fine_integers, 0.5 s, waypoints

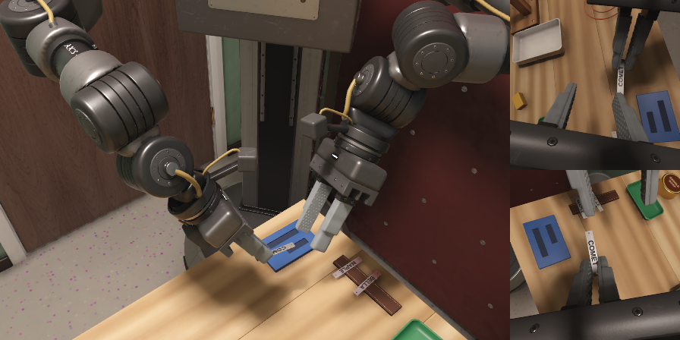R 575 106 113, -14 59 -79, 76 58 30, 9. L 557 175 154, 56 -30 -77, -79 -47 -39, 48. Camera 980 200 668, -70 -18 -69, -25 97 0
57465,10638,11282,-10693,-24285,-7185,924,55735,17548,15372,-24302,15866,-10421,4762

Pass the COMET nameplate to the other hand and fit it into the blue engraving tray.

48933,10868,6806,-9415,-25169,-2702,702,55158,22573,15125,-24329,15883,-10408,6016
